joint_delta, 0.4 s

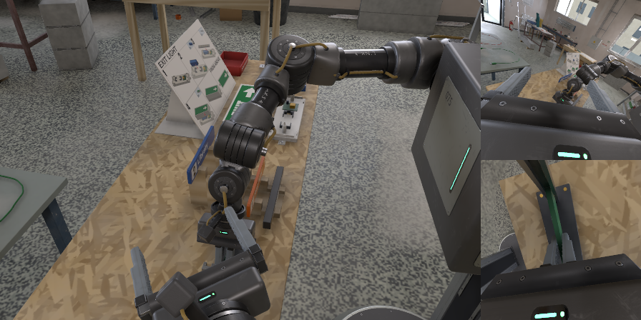R joints 94 -9 -110 72 -52 10 -90, 533 137 873, 3 34 -94, 100 -8 0, 7. L joints 37 66 -2 111 -48 27 -88, 531 330 1205, 50 -86 -7, -84 -50 19, 110. Torso joints 705. Base. Camera 417 625 1570, 12 -77 -62, -99 -15 -1

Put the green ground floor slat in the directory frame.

R466494479480521483483493 L500500500500500500500500 B500500500
